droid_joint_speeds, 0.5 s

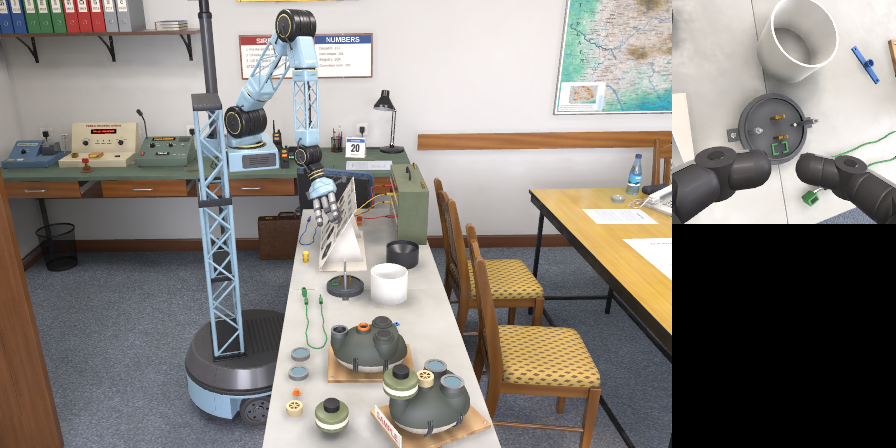R joints 56 36 -7 140 -8 -29 61, 325 -496 237, 27 -49 -83, -43 -83 34, 17, tips 0 -21 157, 30 123 158, 0 19 160, -30 125 157. Torso joints 700. Camera -158 -2461 1024, 22 90 -36, 97 -24 -2

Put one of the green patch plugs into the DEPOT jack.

[0.64, 0.29, 0.32, -0.42, 0.22, 0.42, 0.80, 0.89, 0.000, 0.000, 0.000, 0.000, 0.000, 0.000, 0.000, 0.000, 0.000, 0.000, 0.000, 0.000, -0.001]
